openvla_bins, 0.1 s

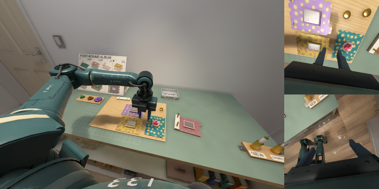R 459 180 95, 0 81 59, 87 29 -39, 110. L 12 113 493, 0 81 59, 97 15 -20, 36. Base. Head 29 36. Camera 453, 0 -81 -59

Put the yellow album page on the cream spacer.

128 128 128 128 128 128 255 114 130 128 128 125 128 83 128 128 128 128 128
